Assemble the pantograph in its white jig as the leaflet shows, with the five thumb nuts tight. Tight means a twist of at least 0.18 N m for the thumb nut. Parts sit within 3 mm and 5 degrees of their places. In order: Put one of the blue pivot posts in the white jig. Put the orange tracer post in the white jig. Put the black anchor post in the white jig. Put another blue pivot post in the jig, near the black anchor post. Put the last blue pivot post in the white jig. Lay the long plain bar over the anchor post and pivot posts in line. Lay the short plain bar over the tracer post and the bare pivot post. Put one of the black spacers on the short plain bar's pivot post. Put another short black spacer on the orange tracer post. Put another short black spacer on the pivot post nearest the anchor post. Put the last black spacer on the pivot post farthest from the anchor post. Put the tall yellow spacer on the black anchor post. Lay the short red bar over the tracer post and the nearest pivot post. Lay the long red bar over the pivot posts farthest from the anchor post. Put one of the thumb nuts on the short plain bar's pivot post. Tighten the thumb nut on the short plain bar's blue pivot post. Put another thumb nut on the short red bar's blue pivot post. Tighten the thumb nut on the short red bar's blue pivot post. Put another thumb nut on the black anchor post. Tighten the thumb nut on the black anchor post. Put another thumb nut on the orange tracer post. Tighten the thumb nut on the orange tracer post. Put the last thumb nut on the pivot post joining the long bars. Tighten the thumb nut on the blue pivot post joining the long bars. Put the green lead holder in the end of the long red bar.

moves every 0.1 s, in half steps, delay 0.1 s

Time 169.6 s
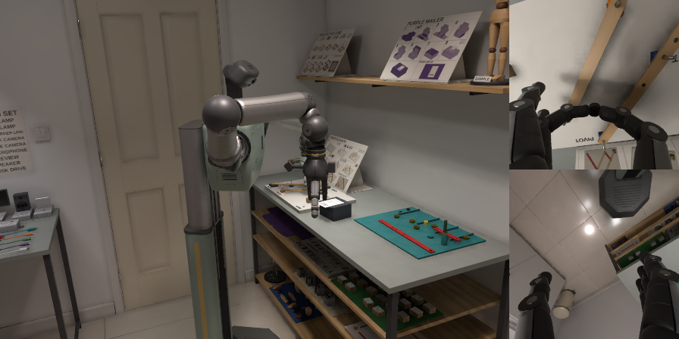C515 R540611544500600499521501598126t500425645i523574647m500574647r477574647e474534512 L565677814500600497493503600011t500516628i523421644m500487630r477422645e503574790

hold
hold
L473490501500496500500
L442484502500494500500
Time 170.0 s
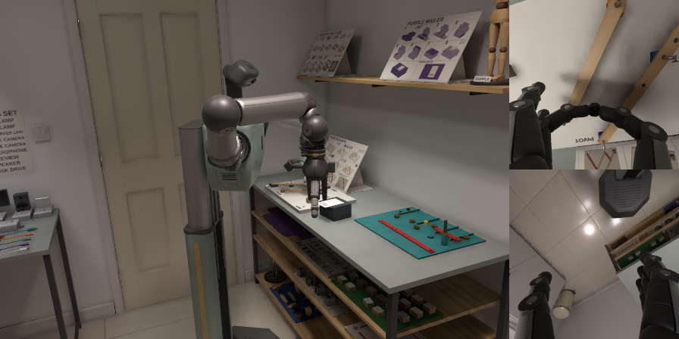C515 R540611544500600499521501598126t500425645i523574647m500574647r477574647e474534512 L563676814499600497492503600011t500516628i523421644m500487630r477422645e502573790

L418486506500492500500
L409492505500490500500
L403498507500488500500e422480494
L407504505499488498500e425488491
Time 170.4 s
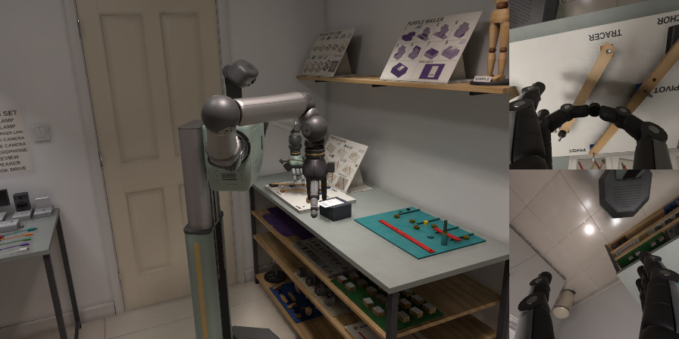C515 R540611544500600499521501598126t500425645i523574647m500574647r477574647e474534512 L544675816500600498485502599011t500516628i523421644m500487630r477422645e486568789

L417512504499490498500e436492490
L429520502498492501500
L458528501
L479530501500498500500
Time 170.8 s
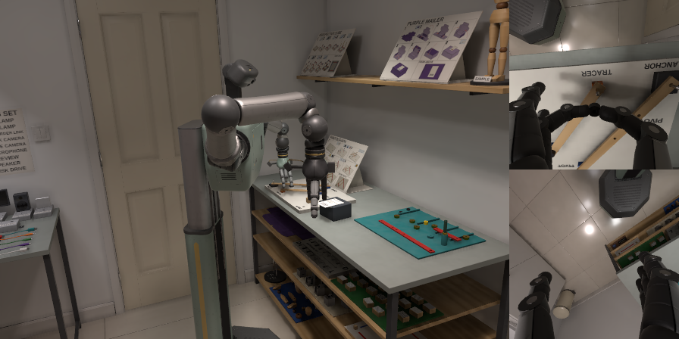C515 R540611544500600499521501598126t500425645i523574647m500574647r477574647e475534512 L530679816500600497479503598011t500516628i523421644m500487630r477422645e476567788

L494518500
hold
hold
L497498499
hold
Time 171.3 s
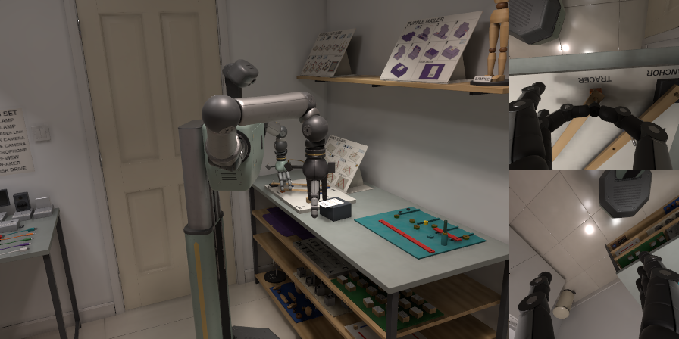C515 R540611544500600499521501598126t500425645i523574647m500574647r477574647e475534512 L530682817500600497479503598011t500516628i523421644m500487630r477422645e476568788

hold
L498498501t500489494i500501501m500519488
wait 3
L496502499
L496504499
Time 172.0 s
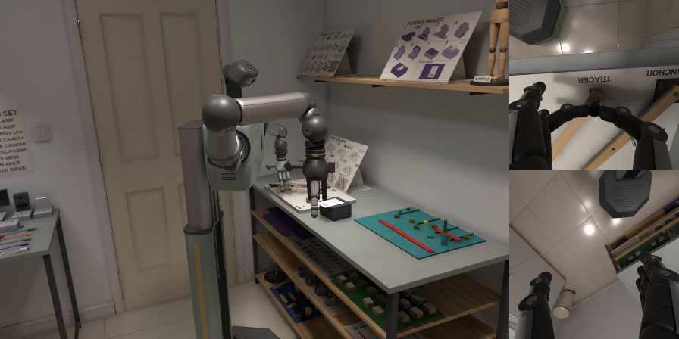C515 R540611544500600499521501598126t500425645i523574647m500574647r477574647e475534512 L530682817500600497479503598011t500516628i523422645m500487630r477422645e476568788

L497506499
L497506499
L497506499
L497506499
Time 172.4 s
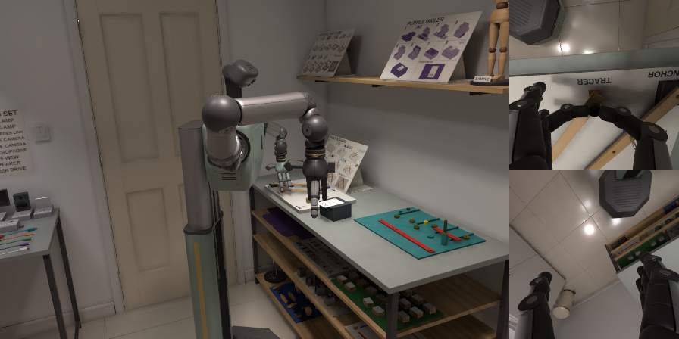C515 R540611544500600499521501598126t500425645i523574647m500574647r477574647e475534512 L529684817500600497479503598011t500516628i523422645m500487630r477422645e477568788

hold
hold
hold
L497506499
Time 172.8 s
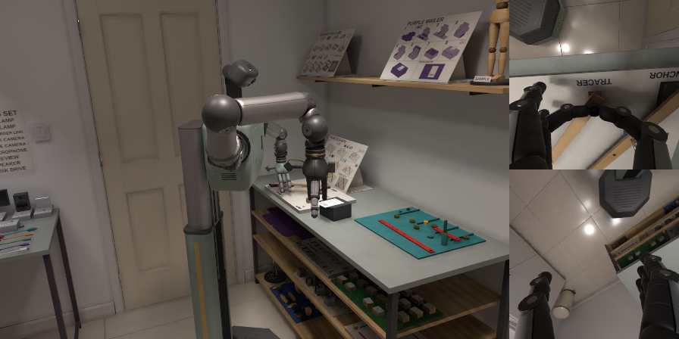C515 R540611544500600499521501598126t500425645i523574647m500574647r477574647e475534512 L529685817500600497479503598011t500516628i523422645m500487630r477422645e477569788

L497514499
L498516501
L498514501
hold
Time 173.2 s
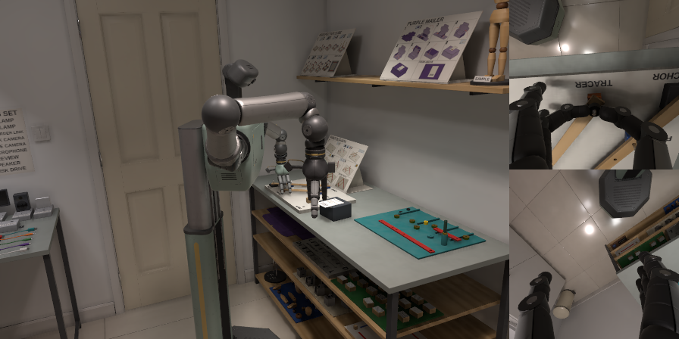C515 R540611544500600499521501598126t500425645i523574647m500574647r477574647e475534512 L529688817500600497479503598011t500516628i523422645m500487630r477422645e479570788

Lt500492496m500514491
Lt500497499m500505498
Lt500501500m500500501
Lm500499500
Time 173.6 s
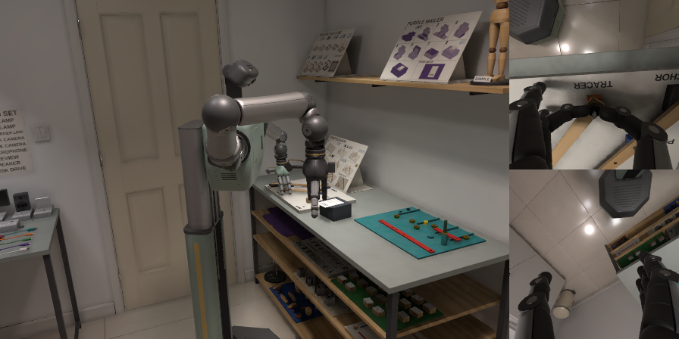C515 R540611544500600499521501598126t500425645i523574647m500574647r477574647e475534512 L529688817500600497479503598012t500516628i523422645m500487630r477422645e479570789

Lm500501500
Lm500500499
Lt500502499m500499499
Lt500506500i500495498m500494499r500495498
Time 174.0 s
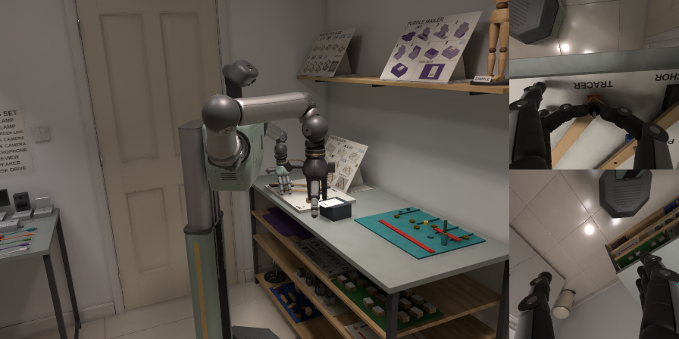C515 R540611544500600499521501598126t500425645i523574647m500574647r477574647e475534512 L529688817500600497479503598014t500517628i523422645m500485631r477422645e479570789

Lt500510501i500486492m500490499r500486492
Lt500507501i500483490m500492500r500482489
Lt500504501i500483489r500483489
Li500487491m500499500r500488491
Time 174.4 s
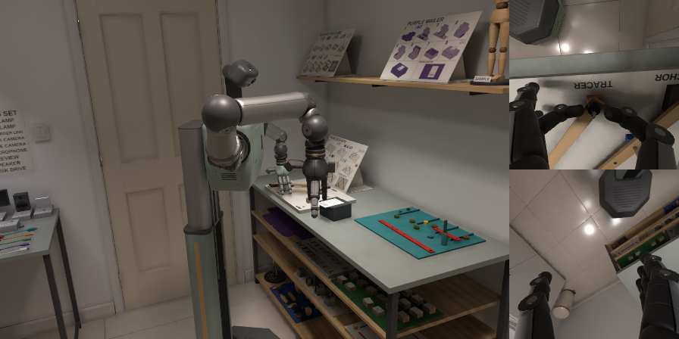C515 R540611544500600499521501598126t500425645i523574647m500574647r477574647e475534512 L529688817500600497479503598030t500524629i523409638m500477630r477408638e479570789

L497496499i500492493r500493494
L497486499t500501500i500496496m500499500r500496496
L497474499i500497497
L497460499t500501500i500498498r500498498
